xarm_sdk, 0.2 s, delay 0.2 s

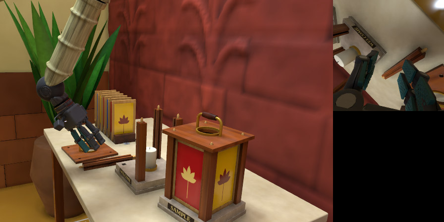R 501 28 867, 52 -21 -83, -30 86 -41, 52. Base. Camera 223 -915 1233, 50 83 -24, 86 -51 5
arm.set_servo_cartesian([500.5, 28.3, 867.0, -153.8, 22.8, -150.3])
arm.set_gripper_position(392)
base.move(0.0, 0.0, 0.0)

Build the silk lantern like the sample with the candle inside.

arm.set_servo_cartesian([489.5, 42.3, 857.6, -161.3, 38.1, -159.9])
